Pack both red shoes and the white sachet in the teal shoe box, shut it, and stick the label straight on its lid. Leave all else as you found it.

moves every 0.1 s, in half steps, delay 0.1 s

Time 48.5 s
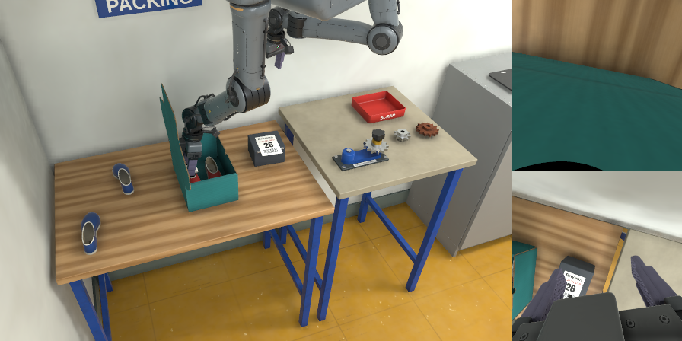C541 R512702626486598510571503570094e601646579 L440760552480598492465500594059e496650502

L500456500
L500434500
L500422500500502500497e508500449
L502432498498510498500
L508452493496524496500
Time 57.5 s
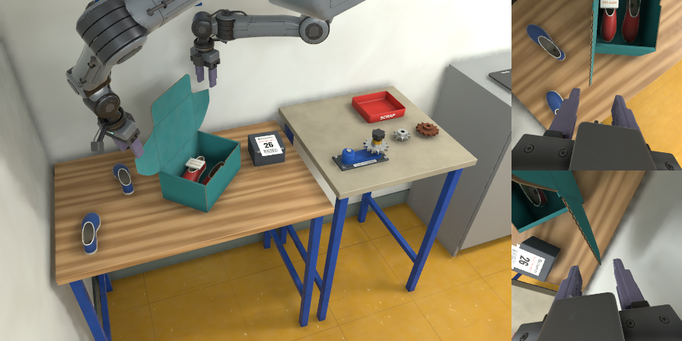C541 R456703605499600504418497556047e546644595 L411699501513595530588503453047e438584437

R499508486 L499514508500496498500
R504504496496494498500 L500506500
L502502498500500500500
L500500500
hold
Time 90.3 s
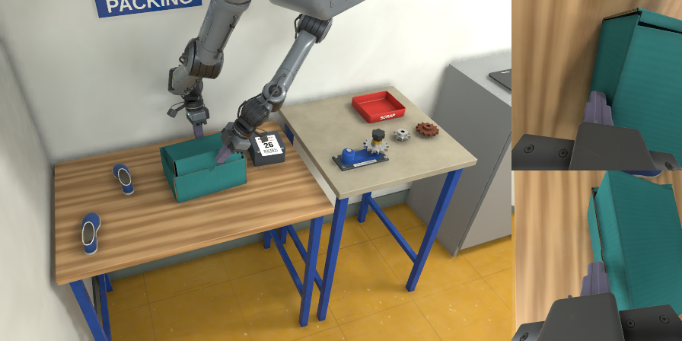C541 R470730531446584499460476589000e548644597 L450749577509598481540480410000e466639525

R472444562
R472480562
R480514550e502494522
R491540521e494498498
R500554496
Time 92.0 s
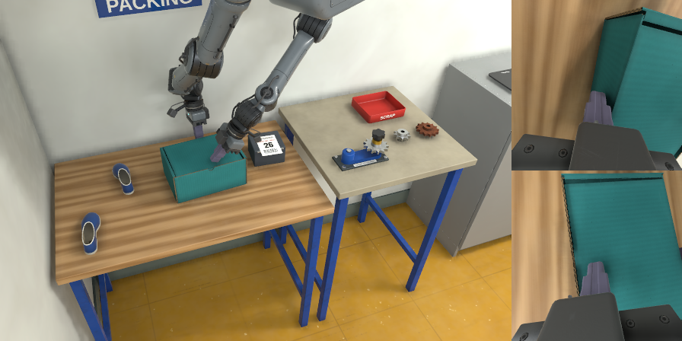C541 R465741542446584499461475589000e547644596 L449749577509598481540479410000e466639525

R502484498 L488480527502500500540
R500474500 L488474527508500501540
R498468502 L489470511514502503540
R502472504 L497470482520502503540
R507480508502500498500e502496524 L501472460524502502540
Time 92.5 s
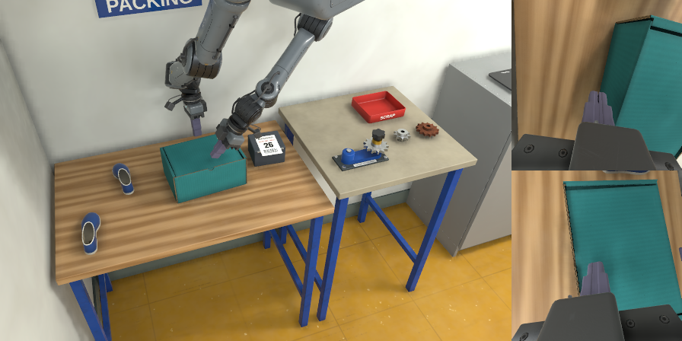C541 R466736542446584499460476589000e549644599 L447743582507599487539485409008e464640522

R513488517502500494500 L506472439528502502500
R520496531501500492500 L507472427530504504500
R531498540503498488500 L512474411534504504500
R535498544505498484500 L515476399540504503500e515470316
R529494542507498483500 L522480392543504507500e523448316
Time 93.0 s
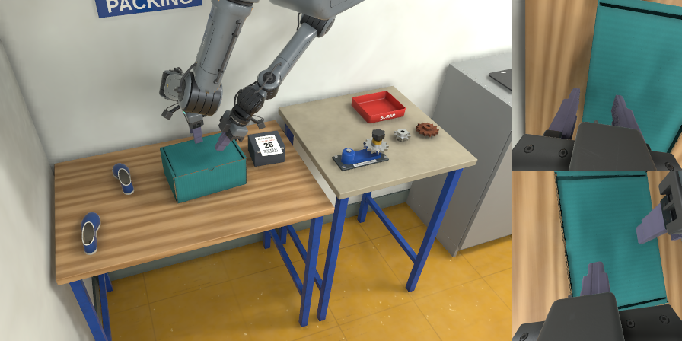C541 R470733548452588500458477588000e552644607 L449735565503599514537512408048e467644483

R523492536507498485500 L536482395545504509500e528432330
R514492529505498490500 L555488406547506513500e542428355
R508494522504498494500 L570492417547504515500
R505496512 L594498439543502517500
L608504462539500517500
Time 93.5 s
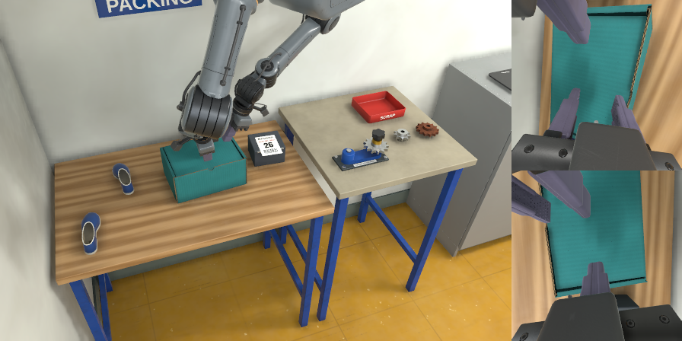C541 R476731557462592504454477586000e557644613 L461731539496585553530551420048e477627442

L617510485531500518500
L619510503525500516500
L620512519521498513500
L617514532519498513500
L613518542517498511500
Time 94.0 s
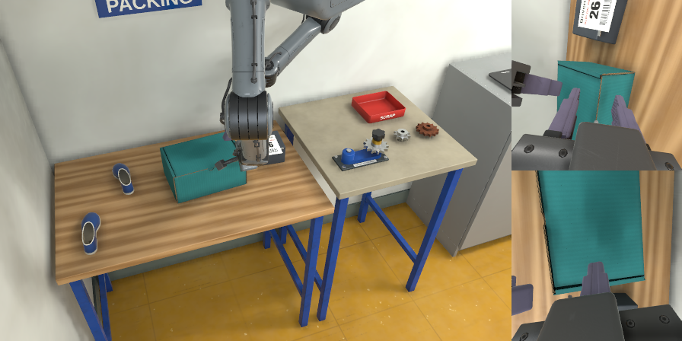C541 R476731558462592504454477586000e557644613 L493733537485565574520576438048e500627439

L606520552515500509500
L585524560511500507500
L561530562506500506500
L528530554
R498500500 L503526542
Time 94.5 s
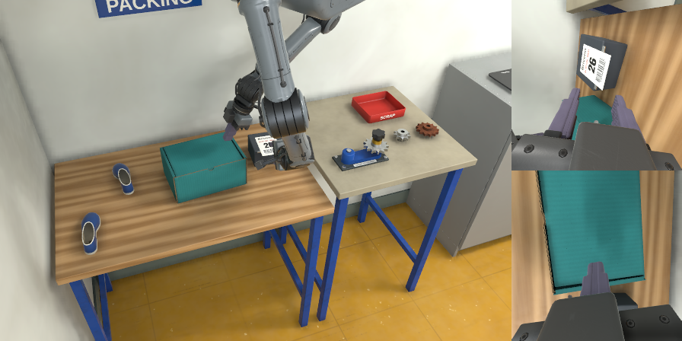C541 R476731558462592504454477586000e557644613 L518739551479554581513584448048e517637456

L493516521
hold
hold
hold
L491512519
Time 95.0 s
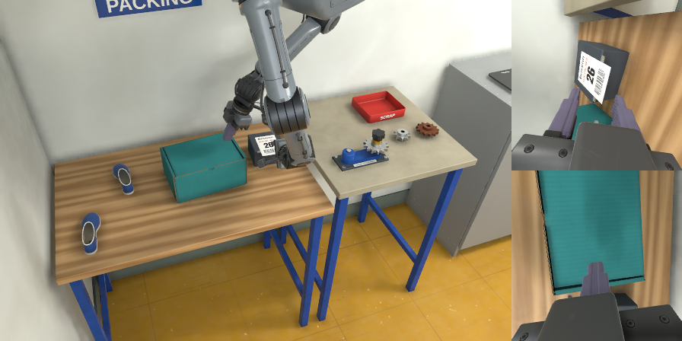C541 R476731558462592504454477586000e557644613 L518743557479554581513584448048e518640462

L487524537
L487524543
L492522533
L494520527
L494518525500502500500
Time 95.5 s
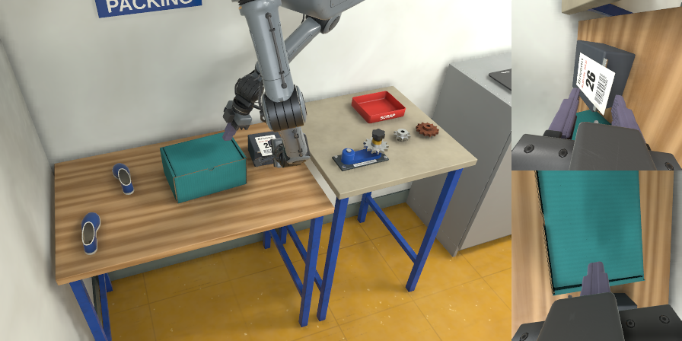C541 R476731558462592504454477586000e557644613 L516748565479554582513584448048e517643471

L495510516
R500500500
hold
L502500500500500500460
L500500500500500500460
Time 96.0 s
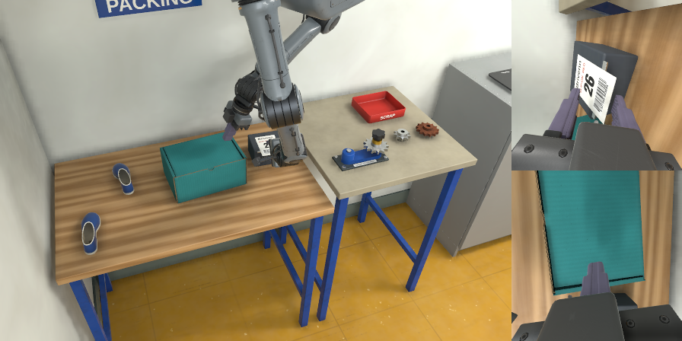C541 R476731558462592504454477586000e557644613 L515750568480554582513584448048e516645476

L500500500500500500460
hold
L500500500500500500460
hold
hold
hold
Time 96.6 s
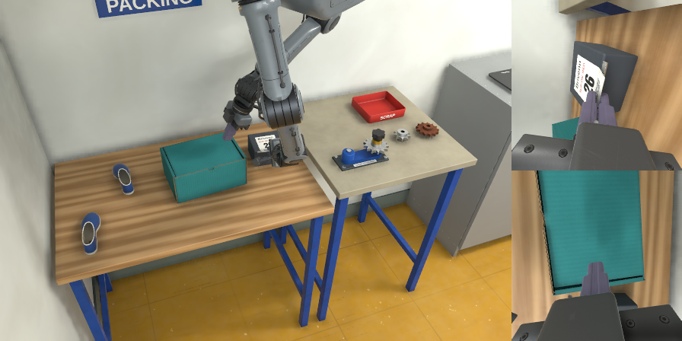C541 R476731558462592504454477586000e557644613 L515750568480554582513584448005e516645476

hold
hold
hold
hold
R490498505500496500500 L500494502
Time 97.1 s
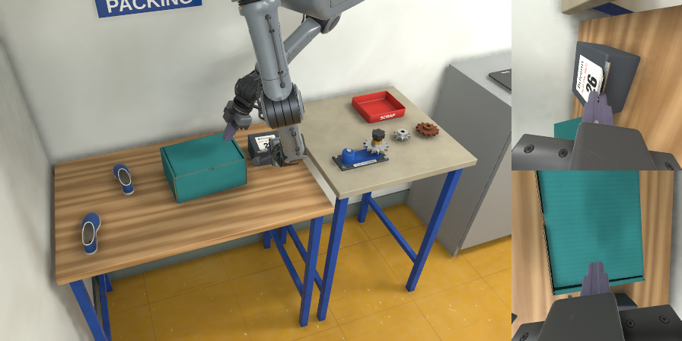C541 R476731558462592504454477586000e557644613 L515750569480553582513585449000e516645476

R479496512500492500500 L498482506
R465494517498484502500 L499472510
R457494521496476502500 L497466512
R446492530496470504500 L497454512
R440490528496466506500 L495440514e505484462
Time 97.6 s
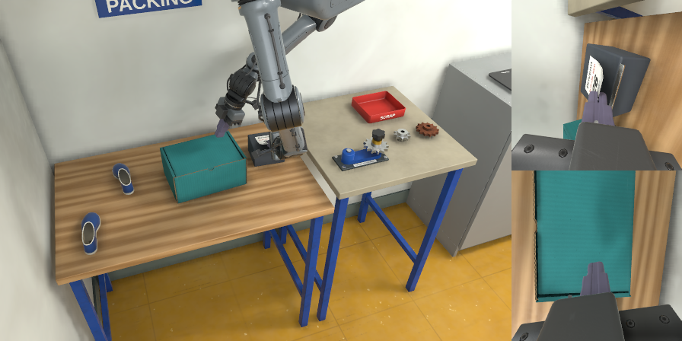C541 R467730562461592497442478578000e554643615 L514743571480554582513584447000e516644471

R436488533498462506500 L493434515500498500500
R438488531496462506500 L493434509
R440490530497466508500e451470520 L491440483502496502500
R446492528497468510500 L490446449504492504500
R453492521499474508500 L490456415506490504500
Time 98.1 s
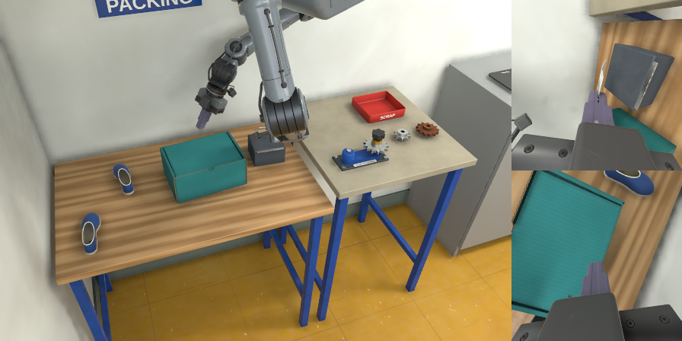C541 R450727571458589481421474555000e542636620 L512726570477553581513585448000e517639459

R461492517498480506500 L484462393506490502500
R469494514498486504500 L464468386504492502500
R479496512500492504500 L442472398504492504500
R488498507500496502500 L416476424506492502500
L396478453506492502500
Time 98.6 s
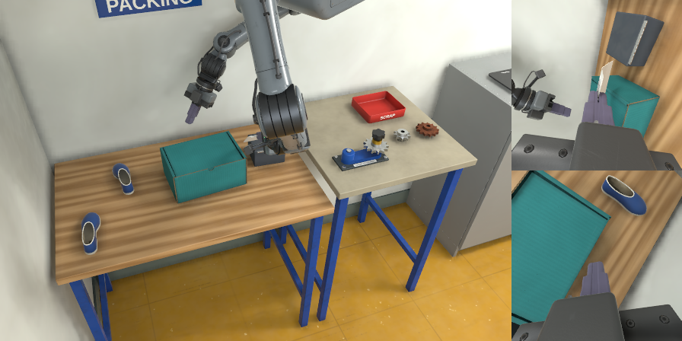C541 R442725574457586474415470543000e534631620 L502716542469550581516587453000e513625438

L381480489504494502500
L379482513502496500500
L380486531502496500500
L387488542502496500500
L405492545
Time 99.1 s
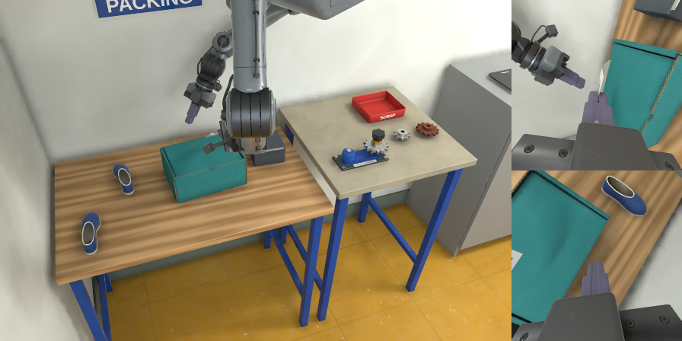C541 R441725574457586473415471543000e534631620 L470711543465547581518588457000e498622434

L425498540500498500500
L454510525
L479518514
L494514504
hold
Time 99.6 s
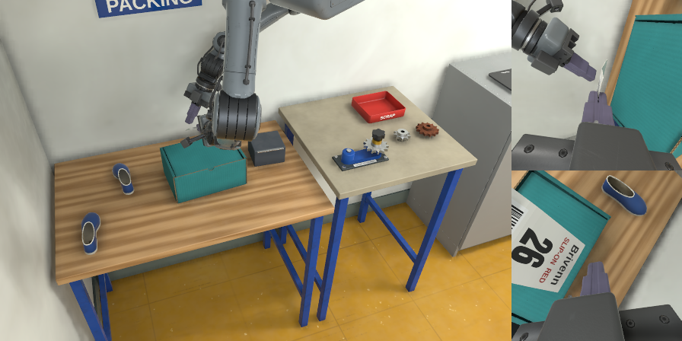C541 R442725575457586473415471543000e534631620 L455713550464547581518588457000e491628439

hold
hold
L502520500
L502540498
L502544496
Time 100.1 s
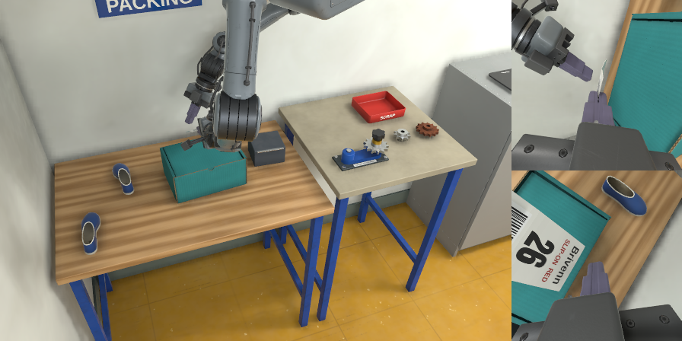C541 R441725574457586473415471543000e534631620 L456716550464547581518588457000e491629440

L503542490
L505538484
R502500498 L509536481
R507506481 L509536481
R515512465 L507536483
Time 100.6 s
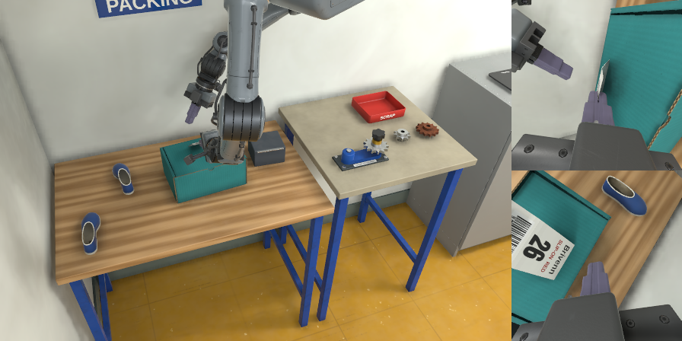C541 R442725574457586473415471543000e534631620 L457727547464546581518589457000e493633445

R519520453 L507536483
R519526453 L507538485
R515538463 L503538490
R512546475 L502534494
R507542485 L500520498
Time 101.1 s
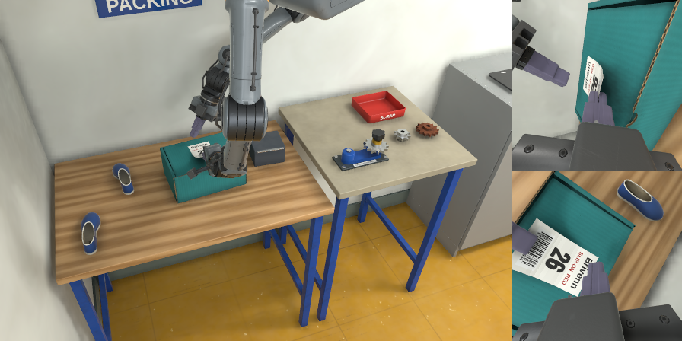C541 R446733563457586473415471543000e535635613 L459737543464546581518589457000e494636450

R502532496
R500524500
R500520500
R500512500
R500508500
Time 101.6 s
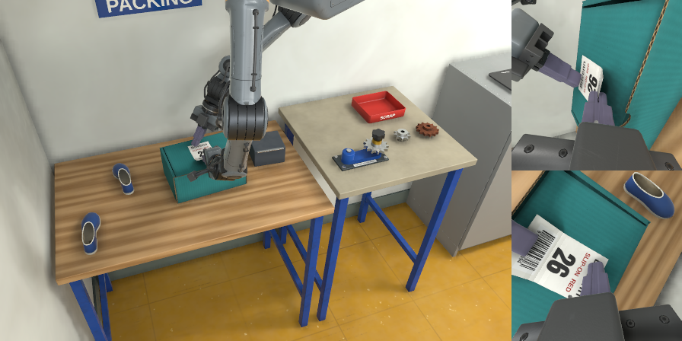C541 R447740562457586473415471543000e533636606 L459739543465547581519588457000e494637452

hold
hold
L500496500502500500514
hold
hold
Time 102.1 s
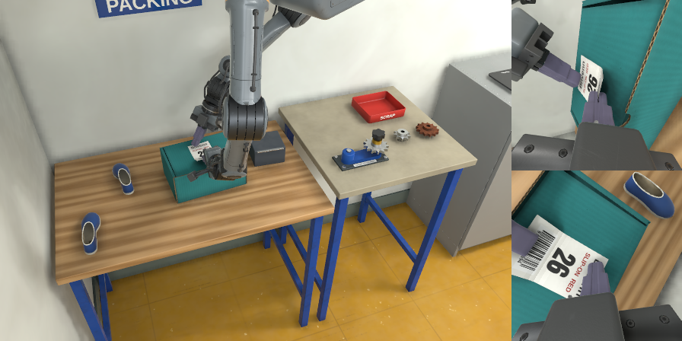C541 R447740562457586473415471543000e533636606 L459739543465547581519588457000e494637452

hold
hold
hold
L505500490
L510500475
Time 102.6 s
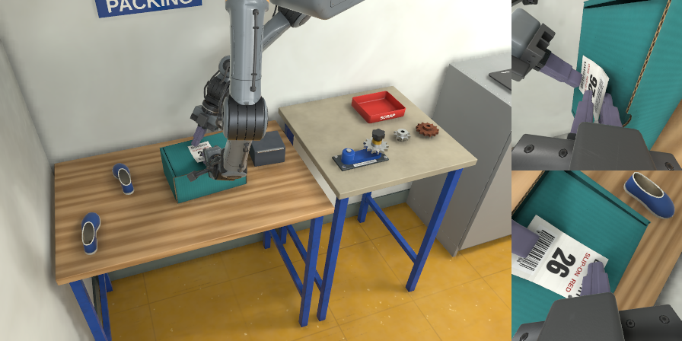C541 R447740562457586473414471543000e533636606 L459739543465546581519589458014e494637452

L512498469498500500486
L508492477
L496486506
L481486541
L471490568
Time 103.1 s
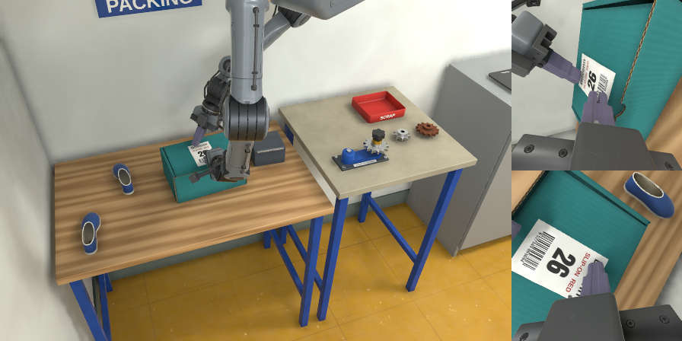C541 R447740562457586473415471543000e533636606 L460737540465547581519588457000e495635448

L467498577
L474512560
L487524535
L498524504500500500500
L509514479
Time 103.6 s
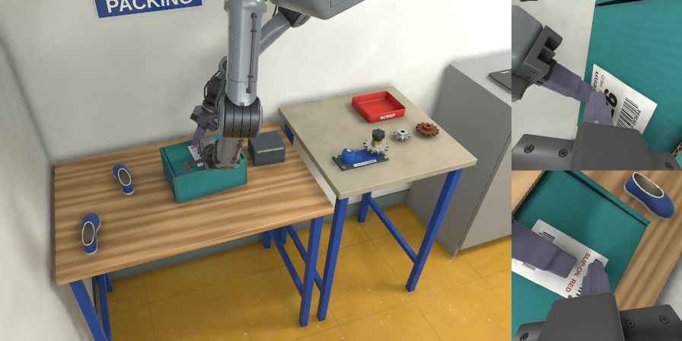C541 R447740562457586473415471543000e533636606 L454739555465547581519588457000e491641459

L515506463
L520504448
L522504446
L520502450
L515496463
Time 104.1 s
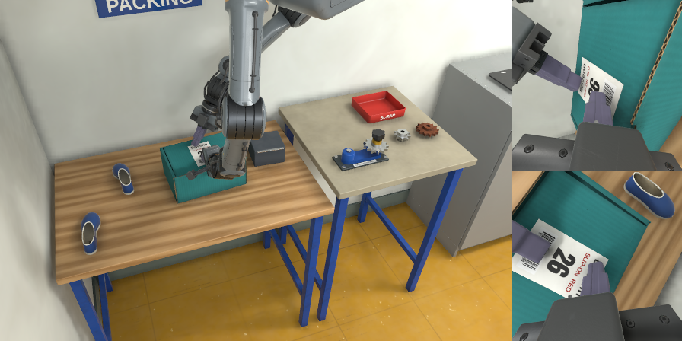C541 R447740562457586473414471543000e533636606 L458740545464546581519589458000e494639455

L508484477
R502502496 L503468490
R505492488 L501458492e505476464
R510490477 L503456490
R512496473 L505456492
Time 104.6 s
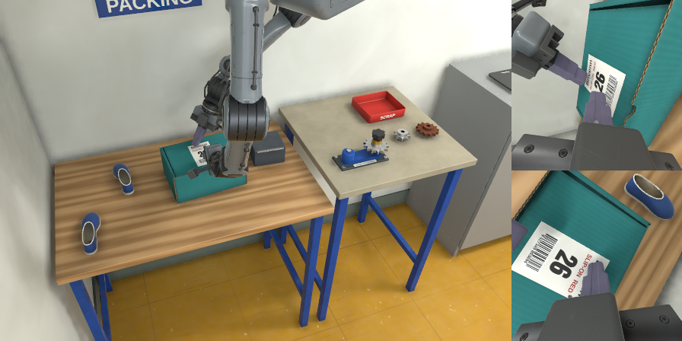C541 R448739560457586473415471543000e534636607 L460733540465547581519588457000e495634447

R509506479 L502460494500500500540
R503514490 L502472496500500500540
R502514496 L502484496502500500540
L502494498502500500540
R502506500 L500498500500500502540
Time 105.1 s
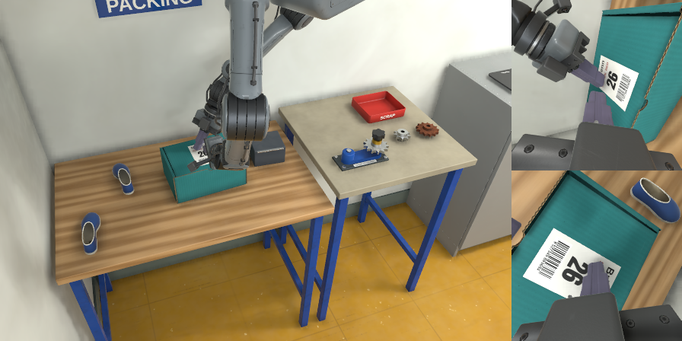C541 R449740556457586473415471543000e535637604 L461725538465547581519588457006e495629440

L500500500500500502540
L500502500500500500540
L500502500500500500540
L500500500500500500538
hold
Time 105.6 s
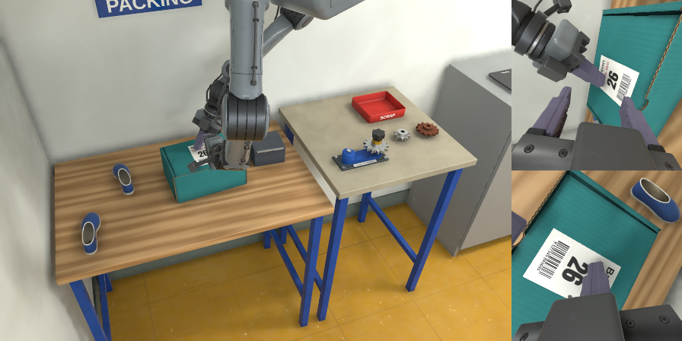C541 R449740556457586473415471543000e535637604 L461725539464546581518589457078e495629440

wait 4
L500500498
hold
hold
hold
R502488500500500500540 L505490490
R500468504500500500540 L509480479
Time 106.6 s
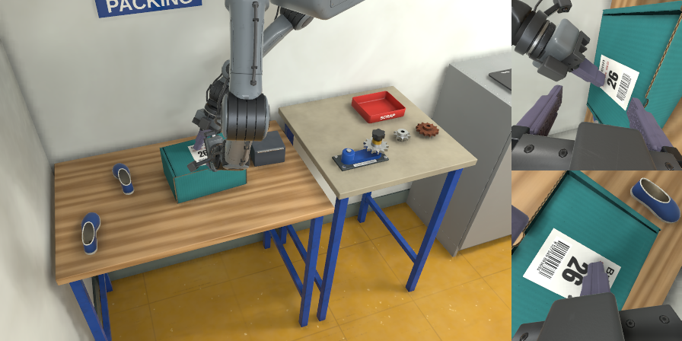C541 R449740556457586473415471543000e535637605 L461725538464546581518589457094e495629440

R491448521500500500540 L514474467
R481436541500500500540e500482558 L515468463
R474438558500500500540 L517470461
R473448564500498500540 L515474463
R478464556500498500540 L514480469
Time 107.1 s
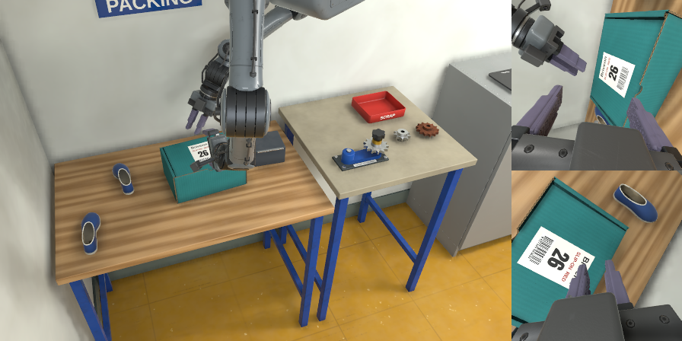C541 R445725566457586474415470543032e536634617 L465717529464547581518588457094e495621432

R483478539500500500540 L509486479
R491490521500500500540 L503494490
L502498496
hold
hold
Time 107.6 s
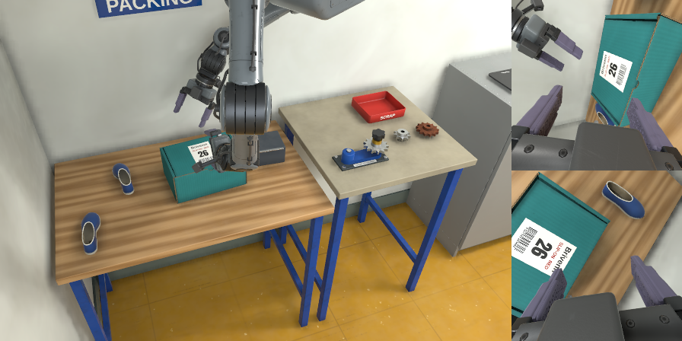C541 R442721573457586473414470542093e535631622 L467715525464547581518588457094e496616429

hold
hold
hold
R500502498
hold
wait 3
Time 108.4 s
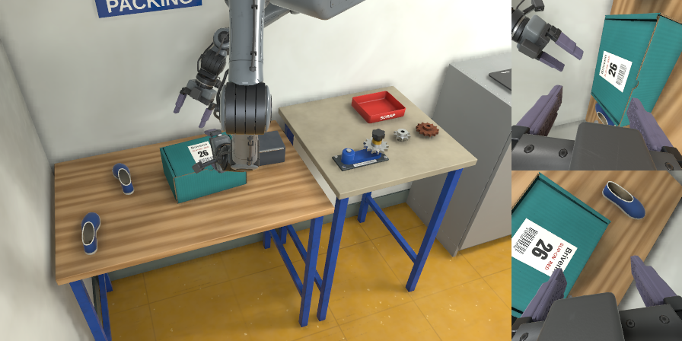C541 R442721573457586473414470542093e535631622 L467715525464547581518588457094e496616429

hold
hold
hold
hold
hold
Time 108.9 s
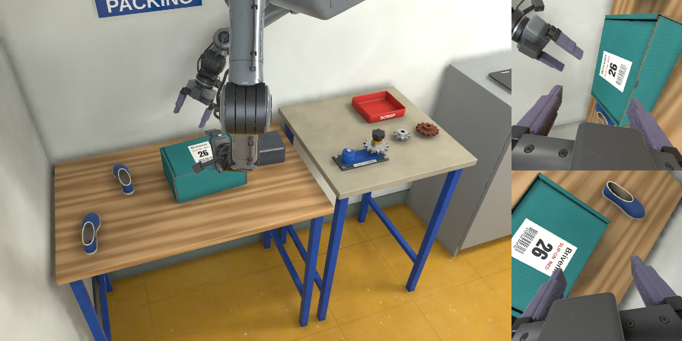C541 R442721573457586473414470542093e535631622 L467715525464547581518588457094e496616429

done
